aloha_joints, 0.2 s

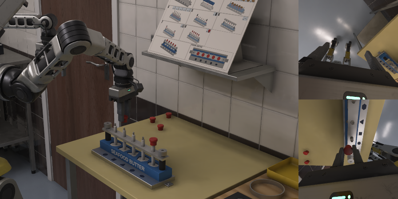R joints 20 134 -39 120 -56 61 100, 263 -463 163, 2 1 -100, -98 19 -2, 25. L joints 118 5 -96 82 -62 91 -104, 401 -48 248, 0 0 -100, 0 -100 0, 110. Torso joints 433. Base. Camera -1106 -1205 757, 86 40 -32, 43 -90 0
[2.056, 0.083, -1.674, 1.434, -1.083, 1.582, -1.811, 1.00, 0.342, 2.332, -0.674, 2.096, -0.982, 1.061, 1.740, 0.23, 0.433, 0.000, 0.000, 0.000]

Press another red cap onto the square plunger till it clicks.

[2.056, 0.083, -1.674, 1.433, -1.084, 1.582, -1.812, 1.00, 0.376, 2.356, -0.742, 2.114, -0.999, 1.054, 1.701, 0.00, 0.433, 0.000, 0.000, 0.000]
